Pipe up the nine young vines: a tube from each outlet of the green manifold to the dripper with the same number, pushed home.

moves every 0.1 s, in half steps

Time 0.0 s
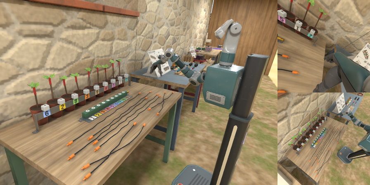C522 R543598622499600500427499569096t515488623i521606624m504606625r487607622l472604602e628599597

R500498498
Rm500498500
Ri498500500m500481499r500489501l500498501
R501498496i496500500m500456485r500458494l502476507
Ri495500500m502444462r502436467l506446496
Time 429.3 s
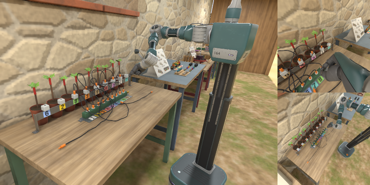C522 R487585551437578500500500600000t515543624i518553625m506544569r490540560l479540554e536510595

Rt501509496i501491496m500500497l500500498
Rm500500497r500501497
R500496498t501508496i501492497
R502488498t500500498i500499499m500500502r500500501l500500501
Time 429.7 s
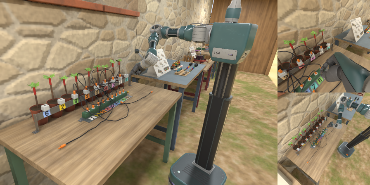C522 R488584552437578500500500600000t515543623i518553625m506544565r490541558l479540552e535510595

R504480497t500489500i499509501m500500506l500501504
R501470496500494498500t499483501i498514501m500501507r500499507l500499505
R496464489500488492500t500486501i498513501m500500506
R489464478501476485500l500500502
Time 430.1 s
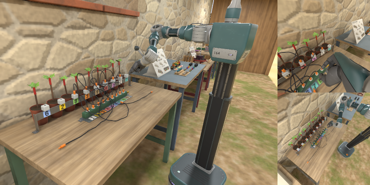C522 R487579551439579498496500600010t514529624i516565626m506544572r490540563l479539557e538510597

R482468463502466479500t500498500r500500502l500500502
R478478452504454473500i499501500m500500501r500500502
R472488445510448467500t500501501
R469492439513444467500l500500501
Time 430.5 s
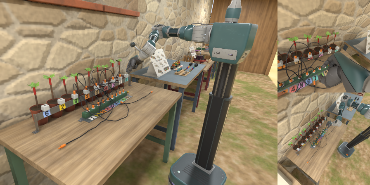C522 R483575542458590485467500594013t515527624i515567626m506544574r490540566l478539559e538509598

R470492437516442468500
R470492437520442469500
R472492434523444473500
R472492432525444474500t500501500
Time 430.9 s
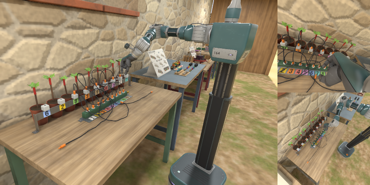C522 R477574528486598487432499573012t515528625i515567626m506544574r490540566l478539559e532509591

R474494434528442478500e460490445
R474500434531442481500
R476508434534444485500
R476520434534444489500
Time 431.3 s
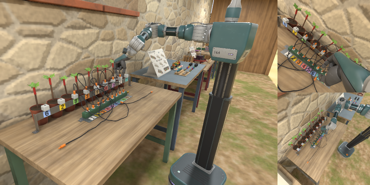C522 R472574517501600504410499544011t515529624i515567626m506544574r490540566l478539559e524507578

R477532431535444493500
R480542433536444497500
R480548433536444499500
R480550435537444502500e478502413
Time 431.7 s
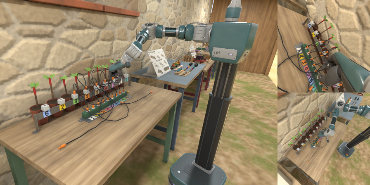C522 R466582502498594533400498500011t515529624i515567626m506544574r490540566l478539559e518509561

R482552434536444507500
R482550434533444513500
R485552436534444515500
R483552436532444518500
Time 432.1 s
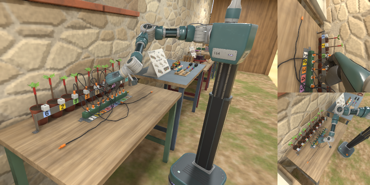C522 R460593488474582552408496460011t515529624i515567626m506544574r490540566l478539559e515511544

R483552440528446519500
R487548448524452517500
R491540459520460516500
R496526470513472514500
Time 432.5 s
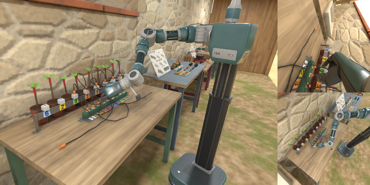C522 R456602477447566552428497431011t515529624i515567626m506544574r490540566l478539559e516517532

R498516482506482509500
R500506492
R502502500500496502500
hold
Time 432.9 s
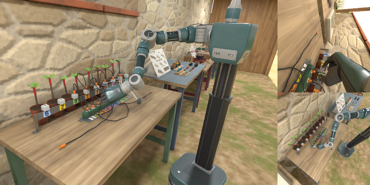C522 R455604474440563550434496425011t515529624i515567626m506544574r490540566l478539559e516519530

hold
R504498499 B499500500
B492498500
B481494500
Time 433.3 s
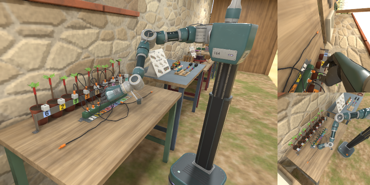C522 R455604474440562550434496425011t515529624i515567626m506544574r490540566l478539559e517519531

B468490500
B456486500
B447483500
B440481500
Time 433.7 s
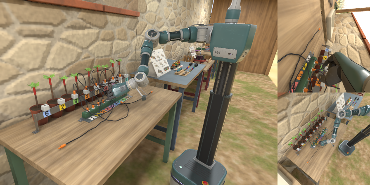C522 R463604491440562550434496425011t515529624i515567626m506544574r490540566l478539559e525519547

B437481500
B436480501
B438481501
B442482501
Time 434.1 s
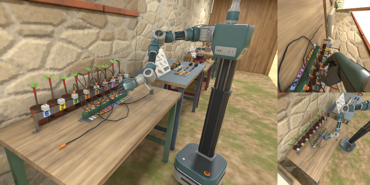C522 R476604515439562549435496424011t515529624i515567626m506544574r490540566l478539559e538519571

B449484500
B457486500
B468489500
B480493501
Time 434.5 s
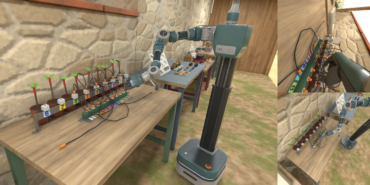C522 R485604533439562549435496424011t515529624i515567626m506544574r490540566l478539559e547519588

B492497500
hold
hold
hold
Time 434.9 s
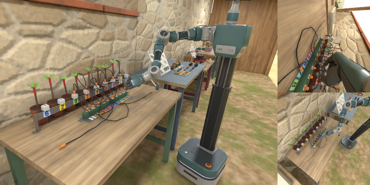C522 R486605534439562549435496424011t515529624i515567626m506544574r490540566l478539559e548519590

hold
hold
hold
hold
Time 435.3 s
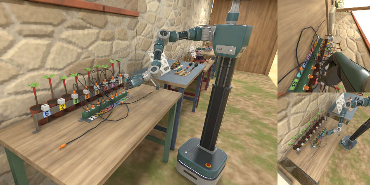C522 R486604534439562549434496425011t515529624i515567626m506544574r490540566l478539559e548519590

hold
hold
R502498502
hold
hold
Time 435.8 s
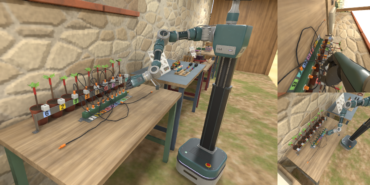C522 R486604534439562549435496424011t515529624i515567626m506544574r490540566l478539559e548519590

hold
R496510503
R489526508498500498500
R479552517497498496500
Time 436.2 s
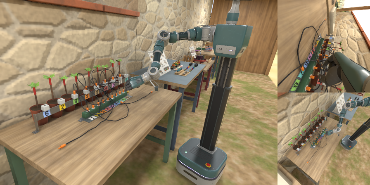C522 R484608535440563549435496424011t515529624i515567626m506544574r490540566l478539559e548521590

R468570521495498495500
R464580524495498495500
R468578521495498497500
R477566517497498496500
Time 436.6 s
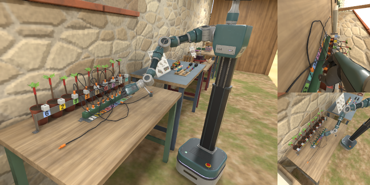C522 R477625540442567546435496424011t515529624i515567626m506544574r490540566l478539559e551531587

R488552509498498498500
R497538505
R502532502
R502520500
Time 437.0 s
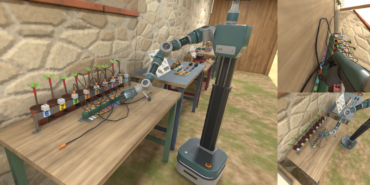C522 R475633540442568545436496423011t515529624i515567626m506544574r490540566l478539559e554540583

R502512500
R504504499
R504500501
hold
hold
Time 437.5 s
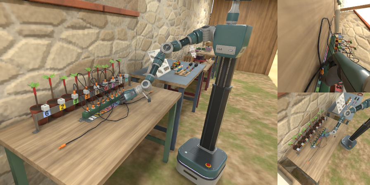C522 R475635540442568545436496423011t515529624i515567626m506544574r490540566l478539559e555542582

hold
Rt500503500i500497500
Rt500505500i500495500
Rt500505500i500495500
Rt500505500i500494500
Rt500505500i501494500
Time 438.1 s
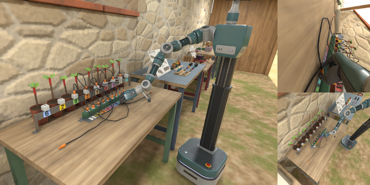C522 R475635540442568545436496423004t515534625i515563626m506544574r490540566l478539559e555541582

Rt500505500i501494500
Rt500501499i501497499
Rt501506498i501492497m500500499r500500499
Rt501511496i502486495m500500497r500500497l501500497
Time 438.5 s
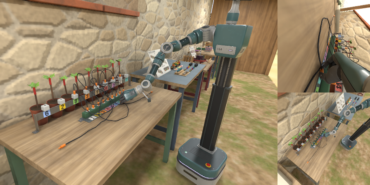C522 R475634540442567545436496423002t515535625i516560627m506544574r490540566l478539559e555541582

Rt502515495i503484494
Rt501511497i502489497m500500497r500500497
Rt501507498i501493498m500500497r500500497l501501498
Rm500500497r500500497l500500498
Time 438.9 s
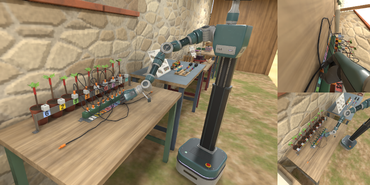C522 R475635540442567545436496423000t515536624i516559626m506544571r490540563l479539557e555542582

R502490500m500500497r500500497l500500498
R502480500m500500497l500500498
R504466501
R506456501498502498500m500500497r499501499l500501499
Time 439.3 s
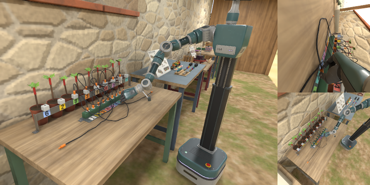C522 R475631540442568545436496423001t515536624i516559626m506544567r491540560l479540554e554538584

R507446505495510495500
R512442508490520490500
R519440512485534485500r500502499
R526442515478544482500i501491497
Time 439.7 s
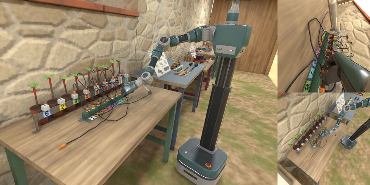C522 R478620542453574547426495433001t515536624i516559626m506544565r490541559l478541553e550529590

R530444518474552481500t501509497i501490497r500501499l500501499e489458525
R531446522469556480500t502511496i502489496m500501499r500501498l500501498
R531446522466556483500t502513496i502488496m500501498
R534448524465556487500t502514495i502486495
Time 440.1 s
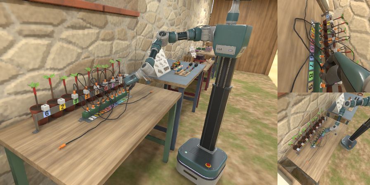C522 R484610546481589542406496467001t515536624i516559626m506545564r490542557l478541552e547520598

R532450528465558491500t502515495i502485495
R531454532464558493500r500501499
R531460539463558498500
R528466545464558501500
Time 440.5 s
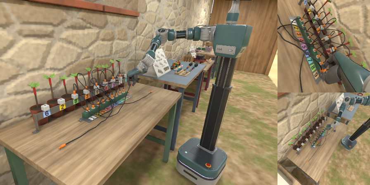C522 R491601552499598520400497508001t515536624i516558626m506545563r490543556l478542551e547516610

R526474554464558505500
R524478558465556509500
R527482560466556513500t502513496i502487496
R527482560469558517500t501508497i501492497
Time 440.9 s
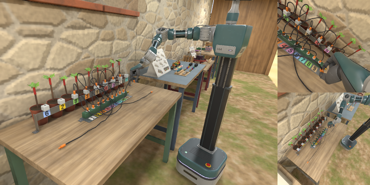C522 R496597563496600494412499548001t515536624i516558626m506545563r490543556l478542551e550515624

R527484560472558520500t501507498i501493498
R526484558472558524500m500499501r500499501
R528486555475558528500l501500501
R528486554479558529500
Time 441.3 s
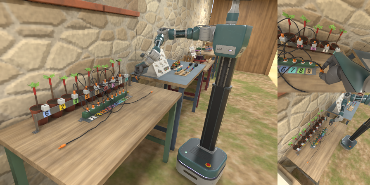C522 R500594575474594481439499580001t515535624i516559626m507544564r490542557l478541551e554515635

R526486548483552528500t501508498m500500501
R523488540487546525500t502510497i502490497
R516492529492534520500t501507498i501493498e500498502
R512494518497522513500
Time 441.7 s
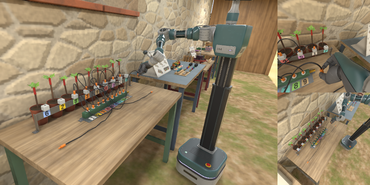C522 R503591583453587483466500594001t515536624i516559626m507544564r490542557l479541552e555516638

R508496509499510506500r500500501
R505498503
hold
hold
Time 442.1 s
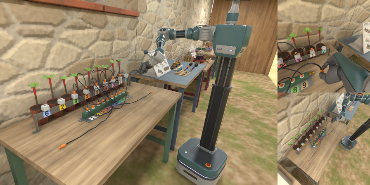C522 R504591585448584486473499596001t515536624i516559626m507544565r490542558l479541552e555515637

R498500511498502502500t501508497i501491497
R493502524497504505500t502509497r499500499
R484504548497508507500i502490497m500500499l500500499
R477504566498510511500t502510497r499501498
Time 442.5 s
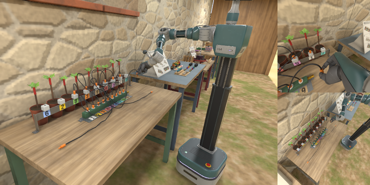C522 R501592591445582487476500597001t515535624i516559626m507544564r490542557l478541552e557515640

R473504575499512513500
R470506580497514513500
R468506582497514515500
R468506582499514515500
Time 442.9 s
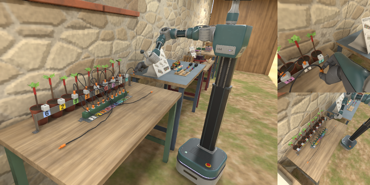C522 R494593608436576491486500599001t515535624i516559626m507544564r489543556l478542551e561514647

R470506582499512515500
R470506582499512513500
R472506579499512513500
R474504573499512513500
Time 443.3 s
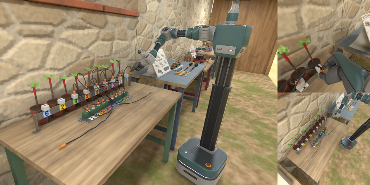C522 R486595625429570496494500600001t515535624i516559626m507544564r489543556l478542551e564513652

R480502553500510510500
R487502535501506506500
R495500515501504504500
R501498506
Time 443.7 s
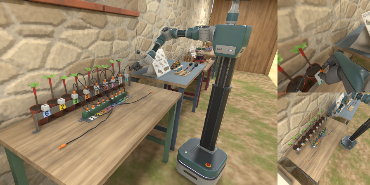C522 R483595632426567499498500600001t515535624i516559626m507544564r489543556l478542551e564514652

hold
hold
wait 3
R485506499499500494500
R469512498500500490500
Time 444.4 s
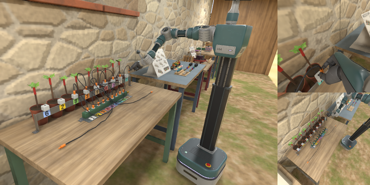C522 R482596632427568499499500600001t515535624i516559626m507544564r489543556l478542551e564514652

R467512499500500490500
R477508499
R492506500500500498500
R500506500
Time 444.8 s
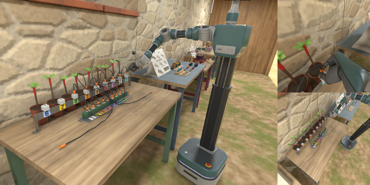C522 R477599632430572499499500600001t515535624i516559626m507544564r489543556l478542551e562516648

R504506501
R504506501
R504506499
R504506499
